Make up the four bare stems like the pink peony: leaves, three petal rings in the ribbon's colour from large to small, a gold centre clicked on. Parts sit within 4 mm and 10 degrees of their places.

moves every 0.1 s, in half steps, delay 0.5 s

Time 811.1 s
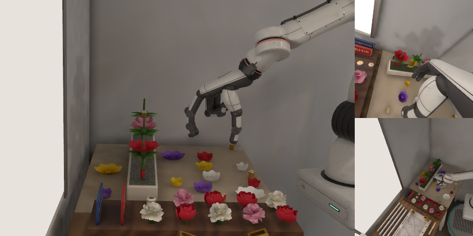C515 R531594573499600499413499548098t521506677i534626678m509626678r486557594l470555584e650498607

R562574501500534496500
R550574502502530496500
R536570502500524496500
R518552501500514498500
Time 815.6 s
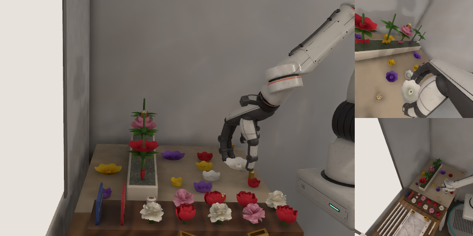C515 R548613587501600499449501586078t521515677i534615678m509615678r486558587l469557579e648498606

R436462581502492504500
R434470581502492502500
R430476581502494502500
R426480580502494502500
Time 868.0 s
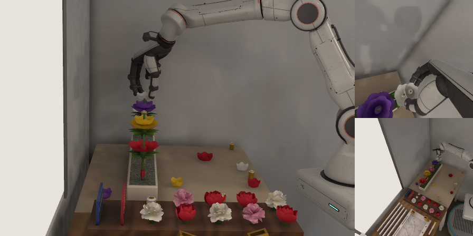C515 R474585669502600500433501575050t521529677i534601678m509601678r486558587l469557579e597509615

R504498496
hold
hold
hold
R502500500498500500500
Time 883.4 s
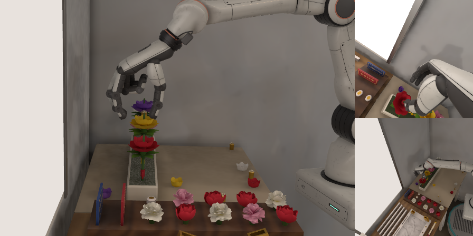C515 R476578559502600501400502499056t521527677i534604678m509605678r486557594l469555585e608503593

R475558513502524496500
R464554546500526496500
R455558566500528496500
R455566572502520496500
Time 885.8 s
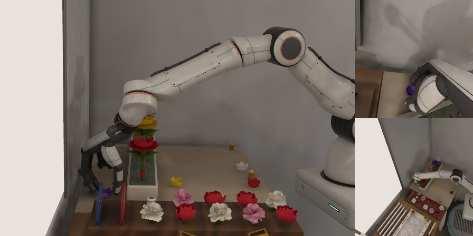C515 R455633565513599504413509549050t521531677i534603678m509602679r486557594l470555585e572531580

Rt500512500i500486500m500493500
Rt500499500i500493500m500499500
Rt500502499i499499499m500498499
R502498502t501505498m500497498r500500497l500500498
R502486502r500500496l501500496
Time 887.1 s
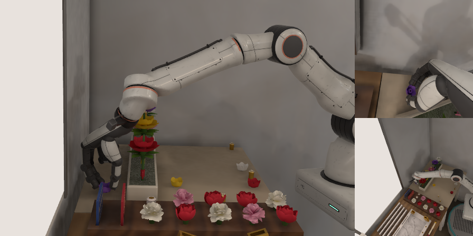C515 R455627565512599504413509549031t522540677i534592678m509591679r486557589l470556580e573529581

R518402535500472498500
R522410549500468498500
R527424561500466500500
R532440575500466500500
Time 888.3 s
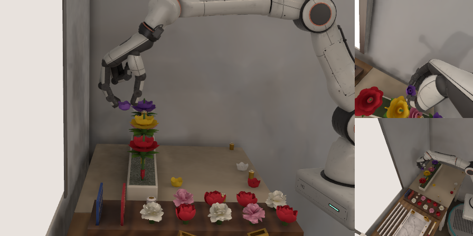C515 R466575592509599509400509504031t522540677i534592678m509591678r486558586l470557578e597508598

R519502599
R520506589
R518510575
R512510547
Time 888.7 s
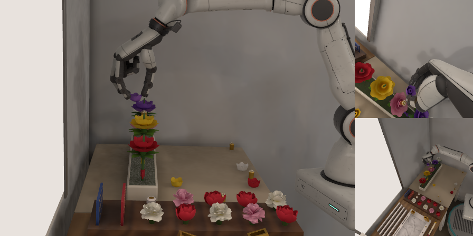C515 R471573614507599510401509485031t522540677i534592678m509591678r486558586l470557578e602506606

R507506526
R504502510
hold
R502498500
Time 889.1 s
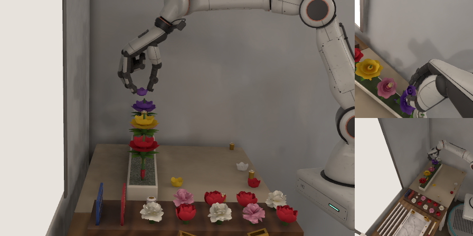C515 R475574638507599510401509485031t522540677i534592678m509591678r486558586l470557578e602506613

hold
hold
hold
R504498498
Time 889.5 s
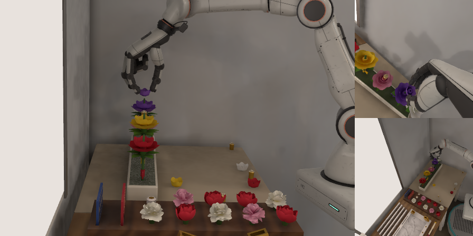C515 R476576643507599510401509485031t522540677i534592678m509591678r486558586l470557578e601507614

hold
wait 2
R502500500
R502504500
R502510500
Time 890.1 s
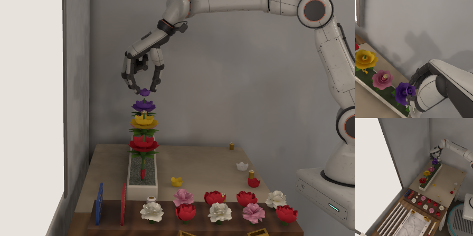C515 R476576643508599510401509485031t522540677i534592678m509591678r486558586l470557578e601506614

R504514500
R504516500
R502516500
R502514500
R502512500
R502508498
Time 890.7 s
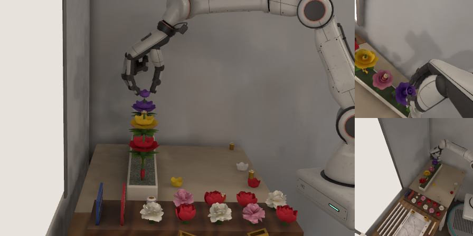C515 R476577643508599510401509485031t522540677i534592678m509591678r486558586l470557578e601506614

R502506498
hold
R504500500t499503499
Rt500501500i500499500m500499500
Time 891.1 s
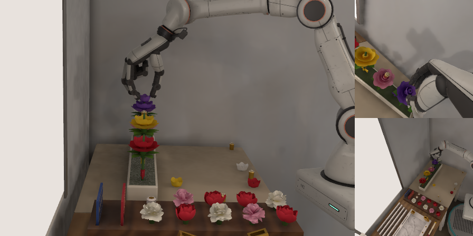C515 R476581643508599510401509485031t522540677i534592678m509591678r486558586l470557578e601507614

Rt500499500i500501500m500501500
Rm500501500
Rt500498500i500502500m500502500
Rt500497500i500503500m500503500
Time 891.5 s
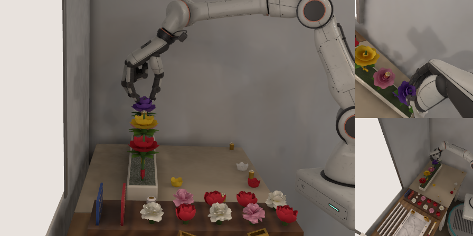C515 R476582643507599510401509485031t522540677i534592679m509591678r486558586l470557578e601507614

Rt500495500i500507500m500507500r500500501l500500501
Rt500493500i500509500m500509500r500500503l500500502
Rt500495500i500506500l500500502
Rm500503499r500500503l500500502
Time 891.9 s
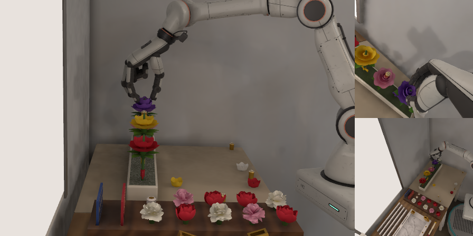C515 R476583643507599510401509485033t521538677i534593679m509592679r486558586l470557578e601506614

Ri500500499r500500503l500500502
Rr500500503l501500502
Rr500500503l501500502
Rl501499501
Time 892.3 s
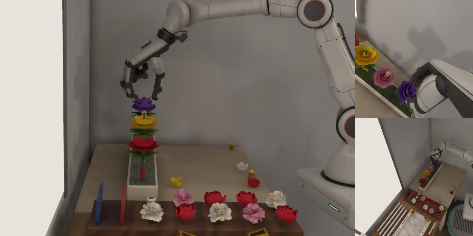C515 R476583643507599510401509485048t521532677i534602679m509601679r486558589l469557580e601507614

Rl500499501
R502498500
Rl501499501
R502496500
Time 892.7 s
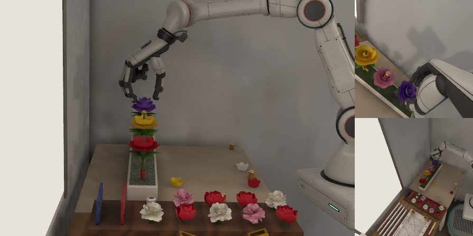C515 R476583643508599510401509485051t521530677i534602678m509602678r486558592l469557582e601507614

R502484500
R504470498
R514460493500494500500
R527456487500488500500
R551464476498482500500
R576478462498474500500
R592494454496470500500
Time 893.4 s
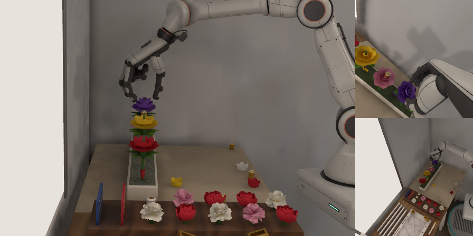C515 R476581643507599510401509485051t521530677i534603678m509602678r486558594l470555585e602506614

R598508449496468500500
R598524449496464498500
R594536451496462498500
R588546456494464498500
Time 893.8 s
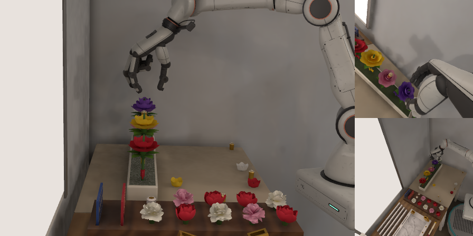C515 R482573640506599510403508477051t521530677i534603678m509602678r486558594l470555585e607504612

R584552458494464496500
R580554458494462496500
R580556458494462496500
R580556460496462496500
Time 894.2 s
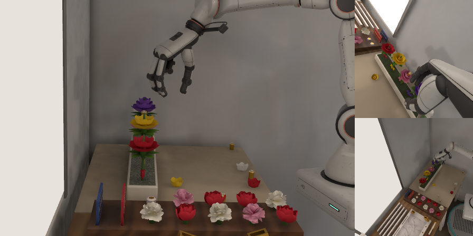C515 R502575629502599510412506454051t521530677i534603678m509602678r486558594l470555585e624499607

R578556460496462496500
R580556458496464496500
R582558458494464494500
R582558458494462494500
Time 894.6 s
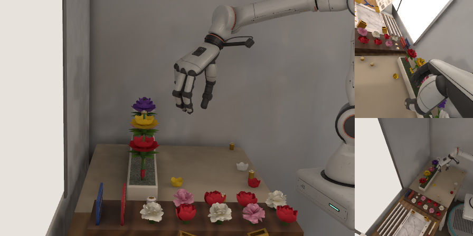C515 R520585620499600508428504431051t521530677i534603678m509602678r486558594l470555585e634498603

R582562458496462494500
R580566458496464494500
R574568460496468496500
R561570469498472496500
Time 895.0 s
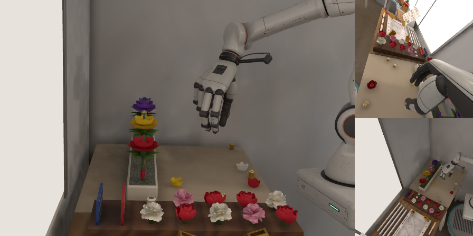C515 R539599610497600505453503412051t521530677i534603678m509602678r486558594l470555585e641498600

R545568478498478496500
R521552489498486496500
R508534496498492498500
R502516498
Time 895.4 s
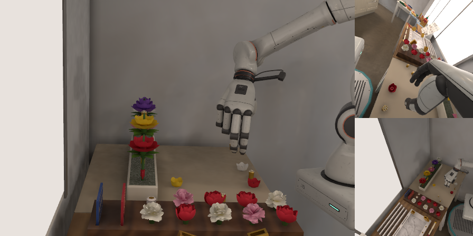C515 R555610602498600502476501403051t521530677i534603678m509602678r486558594l470555585e643498599

hold
hold
hold
hold
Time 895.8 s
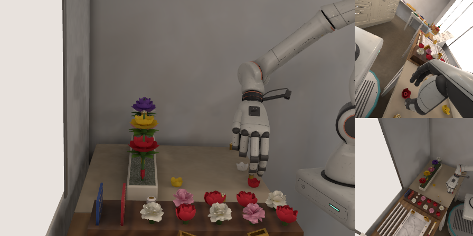C515 R565624597500600500493500400051t521530677i534603678m509602678r486558594l470555585e639497601

hold
R498500502
hold
R498500502
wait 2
R502512500
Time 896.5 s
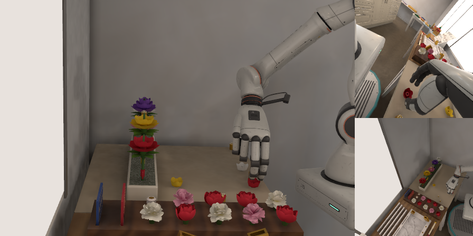C515 R565626597500600500494500400051t521530677i534603678m509602678r486558594l470555585e637497602

R502522500
R502524500
R500520500
R500514500
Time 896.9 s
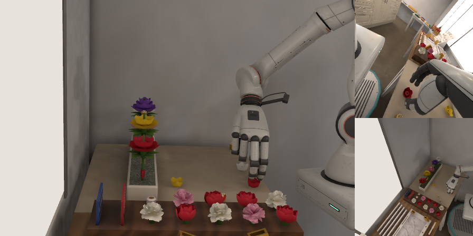C515 R564627597500600500494500400051t521530677i534603678m509602678r486558594l470555585e636498602

R500510500
hold
hold
Rt500504500i500498500m500498500
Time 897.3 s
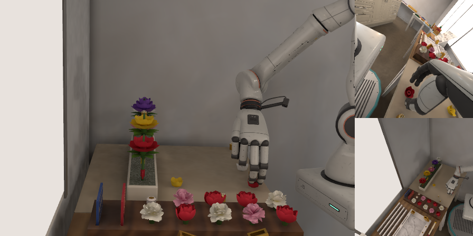C515 R565631597500600500494500400051t521530677i534603678m509602678r486558594l470555585e632498603

Rt500509500i500493500m500492500
Rt500513499i500489500m500488500
Rt500512500i500489500m500488500
Rt500499500i499501500m500501500
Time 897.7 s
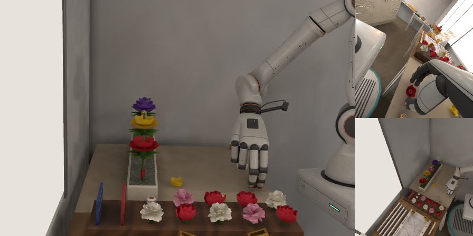C515 R564633597500600500494500400051t521530677i534603678m509602678r486558594l470555585e631498604

Rt500501499i499503500m500501499r500500498l500501498
R500498500r500500496l500501497
R500486500t500506499i500497500m500496499r500500496l501500496
R498470498m500495499r500500496l501501496
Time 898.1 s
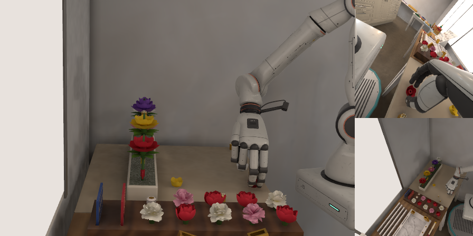C515 R564633597500600500494500400035t521539677i534596678m509595678r486558594l470555585e631498604

R488452495r500501496l500501497
R473438489
R451432480
R429432471500502498500
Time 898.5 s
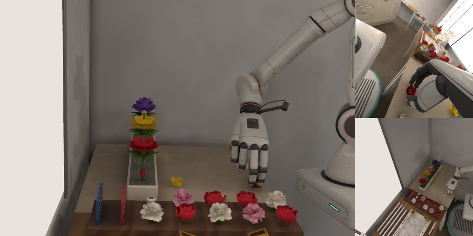C515 R564633597500600500494500400034t521539676i533595678m509595678r486558592l470556583e632498604

R418434466500512498500
R416438466498524500500
R418436466498530502500
R418434468500534502500
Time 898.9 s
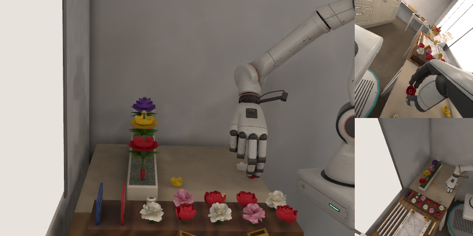C515 R562623596499600500494500400032t521540677i534594678m509593678r486558587l469557578e637497602

R416434468498536502500
R414440468498538504500
R410448468498538504500
R406454466500538504500
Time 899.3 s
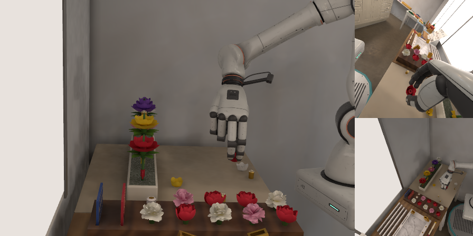C515 R545609589501600500485501401032t521540677i534594678m509593678r486558587l469557578e634498602

R404464467500536504500
R400470465498536504500
R398476467498536504500
R400482467500534504500
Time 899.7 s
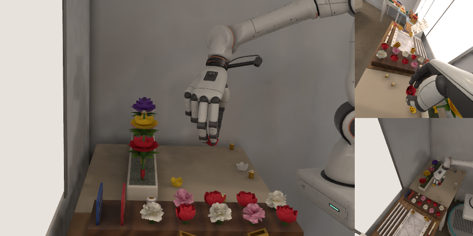C515 R526595582502600501460501408032t521540677i534594678m509593678r486558587l469557578e631498602

R410488468500528506500
R423492474500522506500
R445496483
R469502489498504504500
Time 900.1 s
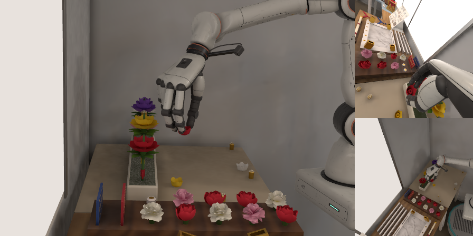C515 R505587574502600500437502423032t521540677i534594678m509593678r486558587l469557578e622499601

R488504499498502504500
R496500502
hold
hold
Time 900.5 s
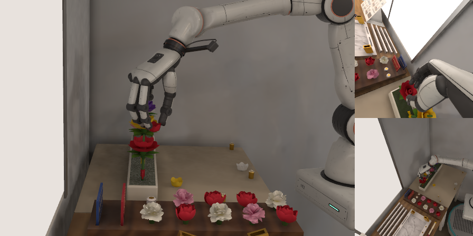C515 R486584566502600501422502438032t521540677i534594678m509593678r486558587l469557578e609502599

hold
hold
R504498502
hold
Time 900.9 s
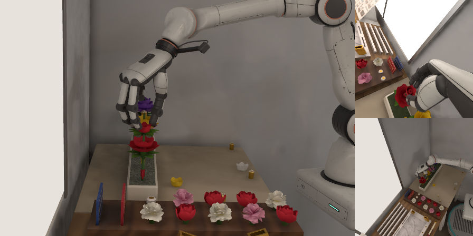C515 R481584565501600500420501439032t521540677i534594678m509593678r486558587l469557578e606504598

hold
hold
R502500502
R502506502
R502510502
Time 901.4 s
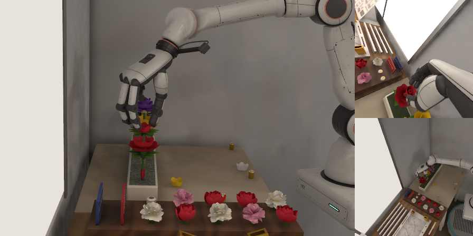C515 R481584565500600500420500440032t521540677i534594678m509593678r486558587l469557578e606504598

R502512502
R502514502
R502518502
R502516502
R502512502
R502508500
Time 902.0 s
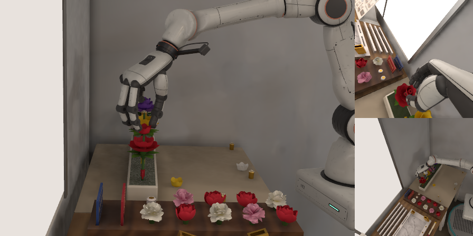C515 R481586565500600500420500440032t521540677i534594678m509593678r486558587l469557578e606504599

R502506500
hold
R504500502t501503499m500498499
Rt500501500i500499500m500499500
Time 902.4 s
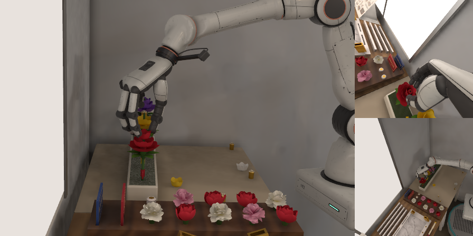C515 R481590565500600500420500440032t521540677i534594678m509593678r486558587l469557578e605504598

Rt500499500i500501500m500501500
Rt500499500i500502500
Rt500498500i500502500m500502500
Rt500498500i500503500m500503500
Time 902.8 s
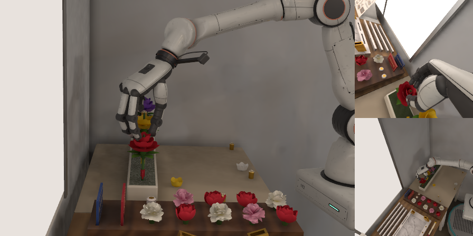C515 R481591565500600500420500440032t521540677i534594678m509593678r486558587l469557578e605504598

Rt500494500i500505500m500506500r500500501l500500501
Rt500493500i500506500m500507500r500500503l500500502
Rr500498504l501498504
Rm500502500r500499504l501498504
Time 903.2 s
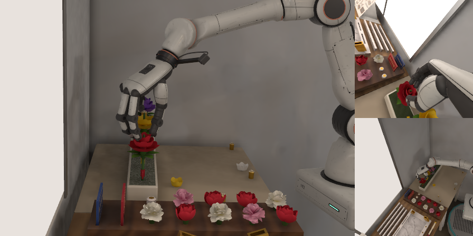C515 R481591565500600500420500440035t521538677i534595678m509594678r486558587l469557578e605504598

Rr500500503l501499503
Rr500500503l500500502
hold
hold
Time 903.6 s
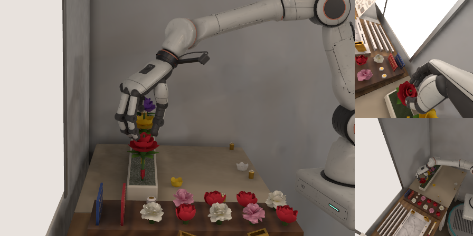C515 R481591565500600500420500440046t521533677i534600678m509601678r486558588l469557579e605504598

R502484500
R502470502
R510462508
R521462517
R542470534
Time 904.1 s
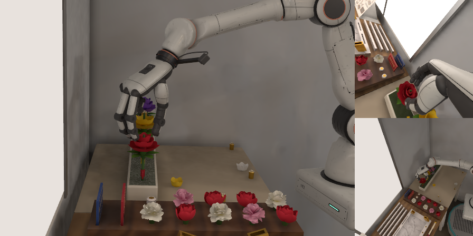C515 R481591565500600500420500440051t521530677i534602678m509603678r486557594l469555584e605504598

R562482549
R577496560
R581508566
R581518570
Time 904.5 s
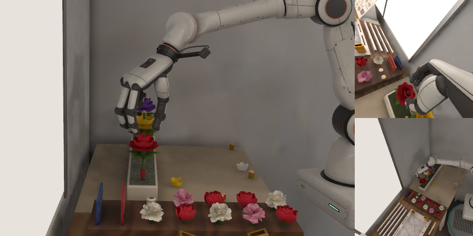C515 R483586566500600500420500440051t521530677i534602678m509603678r486557594l469555584e608503599

R581522568502498498500
R581528568502494496500
R579534568502490496500
R575540566502490496500
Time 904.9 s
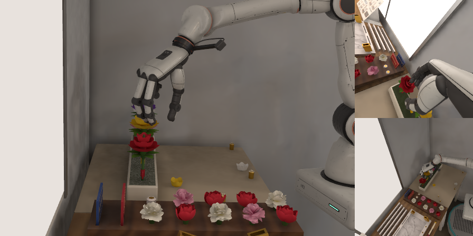C515 R496583578499600500420499440051t521530677i534602678m509603678r486557594l469555584e624499602

R573544567500488498500
R573548565500488498500
R573548565502490496500
R575548564502490496500
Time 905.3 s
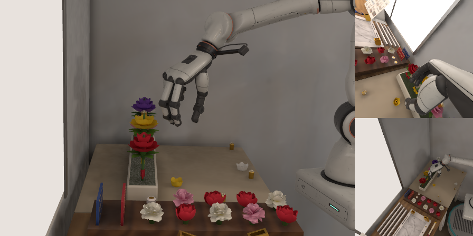C515 R511587591499600500421499438051t521530677i534602678m509603678r486557594l469555584e634498602

R575546564502490496500
R577548564
R575550562
R573554561
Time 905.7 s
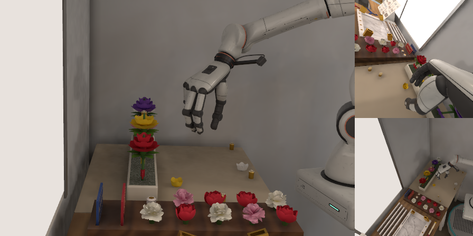C515 R527596605498600499427498432051t521530677i534602678m509603678r486557594l469555584e641498600

R569558557
R554564543
R537564530
R521550517
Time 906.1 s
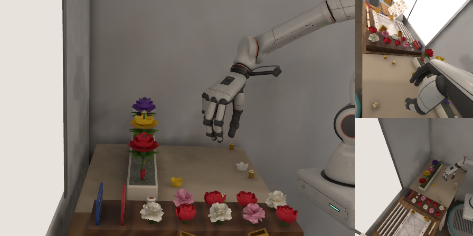C515 R543606619499600499431498428051t521530677i534602678m509603678r486557594l469555584e643498598

R508530506
R502514500
hold
R500500500
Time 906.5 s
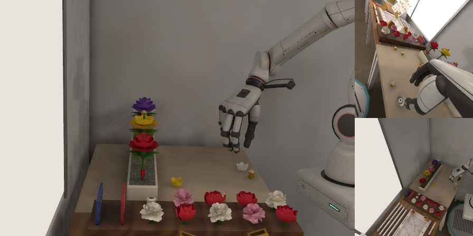C515 R558619631499600499431498428051t521530677i534602678m509603678r486557594l469555584e640498600

hold
hold
hold
hold
